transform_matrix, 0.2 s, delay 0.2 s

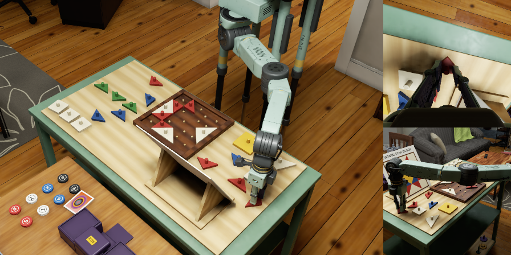R 706 501 863, 0 0 -100, 97 23 0, 24. Base. Camera 1541 945 2038, -54 -48 -69, -68 73 3
matrix: -0.235 0.972 -0.001 0.706 0.972 0.235 -0.001 0.501 -0.001 -0.002 -1.000 0.863; gripper: 0.024
base: 0.000 0.000 0.000

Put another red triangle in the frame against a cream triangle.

matrix: -0.234 0.972 -0.001 0.706 0.972 0.234 -0.001 0.501 -0.001 -0.001 -1.000 0.864; gripper: 0.007
